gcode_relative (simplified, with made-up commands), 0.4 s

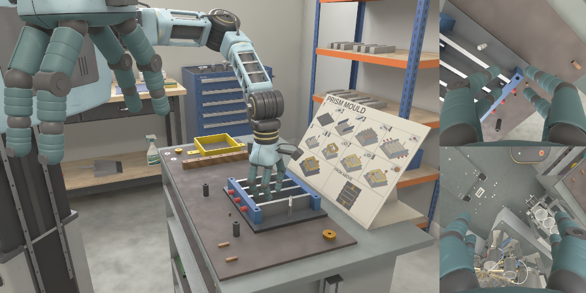R 428 -195 456, 0 0 -100, 0 100 0, 112, tips 19 -66 131, 19 66 131, -19 66 131, -19 -66 131. L 410 313 123, 2 3 -100, -12 -99 -3, 32, tips 18 24 131, 19 -24 131, -19 -24 131, -19 24 131. Base. Camera 658 -402 539, -44 82 -37, 89 46 -3

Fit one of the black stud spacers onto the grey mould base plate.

T1 G91 G1 X0.0 Y-0.3 Z0.0
T2 G91 G1 X-25.7 Y-48.0 Z-43.3 A-0.6 B0.7 C-13.6 S32.3
